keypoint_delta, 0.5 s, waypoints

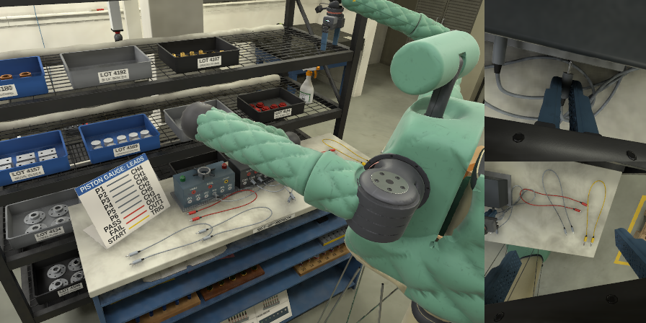R 392 404 1566, 0 100 0, 60 0 80, 110. L 186 913 1278, -12 97 21, 86 0 52, 10. Camera 957, 2 55 84, 100 -3 0

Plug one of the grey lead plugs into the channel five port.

R500500500500500500500500500 L495499509491500494509500505
